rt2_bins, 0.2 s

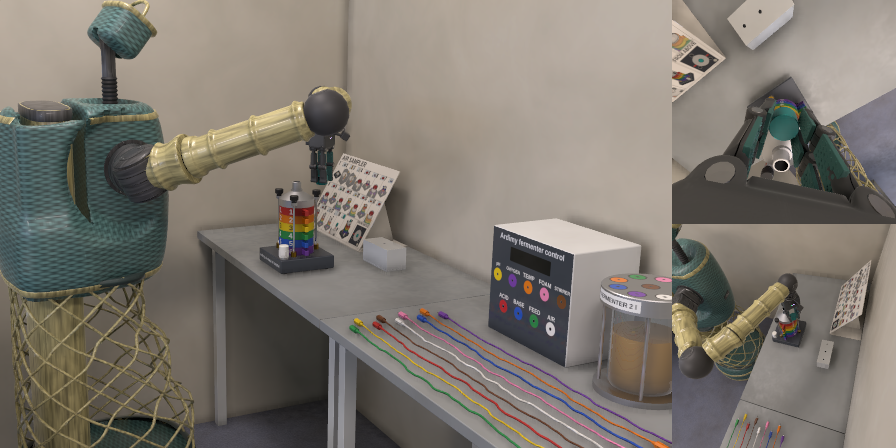R 664 -112 291, 1 0 -100, -80 -60 -1, 32. Base. Camera -618 -2487 780, 48 85 -23, 87 -49 2

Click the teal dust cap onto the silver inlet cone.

0 107 143 140 128 128 130 201 128 128 128
